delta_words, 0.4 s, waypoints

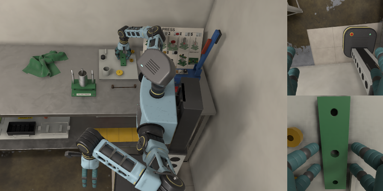R -3 1423 1506, 0 100 0, -99 0 -10, 46, tips 19 -31 131, 19 31 131, -19 31 131, -19 -31 131. L -94 1059 469, 0 100 0, 2 0 100, 112, tips 19 66 131, 19 -66 131, -19 -66 131, -19 66 131. Base. Camera 1450, 8 78 63, 99 -10 0

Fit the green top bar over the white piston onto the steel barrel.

R down 6 tipaway 0 close 2t500501500i500500500m500500500r500501500 L right 0 tipaway 0 B500500500
